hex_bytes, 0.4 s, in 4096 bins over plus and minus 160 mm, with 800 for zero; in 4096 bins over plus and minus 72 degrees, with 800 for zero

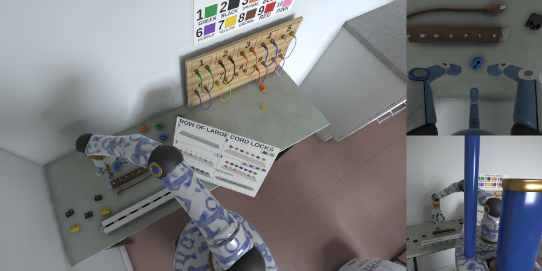R -360 938 277, 0 100 4, -100 0 2, 53, tips 0 -34 136, 29 17 135, -30 18 136. Base. Camera 1016, 4 91 41, 100 -4 0

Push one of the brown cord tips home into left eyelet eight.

80981E853813828845A03800800800800800800800800800800800800
